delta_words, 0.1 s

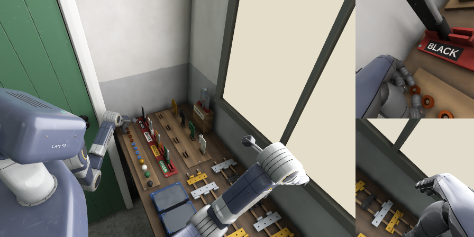R 301 579 355, 0 100 0, 83 0 55, 96, tips 15 -12 123, 21 106 124, 4 106 125, -13 107 122, -28 104 102. L -305 895 916, 0 100 5, -4 5 -100, 7, tips 17 -30 106, 18 -62 108, 6 -43 74, -10 -40 66, -22 -39 60. Base. Camera 1749, 0 66 75, 100 0 0

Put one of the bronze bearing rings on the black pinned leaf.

R right 0 tipaway 0 L right 0 close 3t500497500i500501499m500500500r500500500l501500500
